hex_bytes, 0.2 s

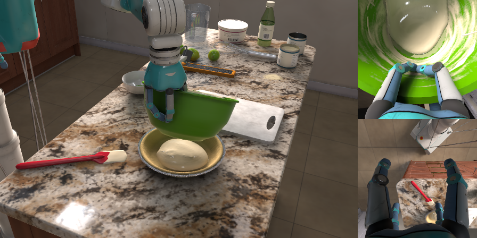R -469 367 758, 0 100 0, 93 0 38, 126, tips 0 -73 123, 72 0 123, 0 72 123, -72 0 123. L -14 416 655, 3 100 -3, 97 -3 25, 0, tips 0 6 117, 8 0 121, 0 -7 122, -8 0 122. Camera 598, 2 54 84, 100 -3 0

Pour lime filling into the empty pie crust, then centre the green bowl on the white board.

80080080080080080000080080080080080080080080080080080080099998E8A071C906870FFF800800800800800800800800800800800800
